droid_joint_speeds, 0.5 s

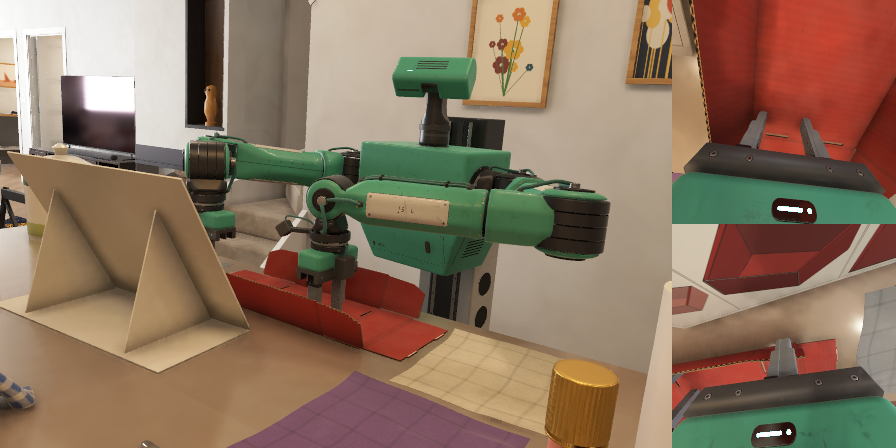R joints 97 19 -89 76 -85 94 -128, 668 -54 975, 1 0 -100, 11 -99 0, 0. L joints 95 40 -92 105 94 -90 -18, 567 166 935, 0 0 -100, -99 -13 0, 50. Torso joints 551. Base. Camera 1220 814 1286, -70 -68 -20, -70 71 6

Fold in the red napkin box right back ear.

[0.00, 0.10, 0.01, 0.31, 0.01, 0.00, 0.19, 1.00, 0.00, 0.00, 0.00, 0.00, 0.00, 0.00, 0.00, 0.54, 0.000, 0.000, 0.000, 0.000]
